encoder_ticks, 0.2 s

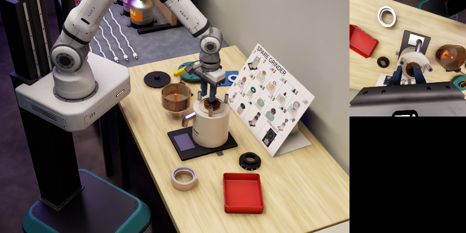R joints -27 27 112 -1 41 132, 493 218 244, 0 -1 -100, -97 26 0, 31. Torso joints 574. Base. Camera 1201 -1017 1343, -43 63 -64, 82 57 0
1742,2355,3327,2042,2510,3554,31,574,0,0,2048

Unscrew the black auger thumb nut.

1699,2374,3306,2050,2507,3836,31,574,0,0,2048
